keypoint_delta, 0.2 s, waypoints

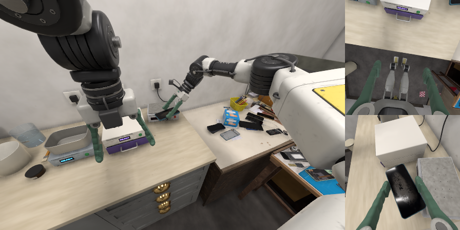R -32 418 571, -61 77 -19, -29 0 96, 76. L -127 269 199, 0 100 0, 93 0 37, 124. Head -22 38. Camera 549, 0 62 79, 100 0 0

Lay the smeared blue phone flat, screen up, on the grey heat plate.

R491501526475501535512499524 L500500500
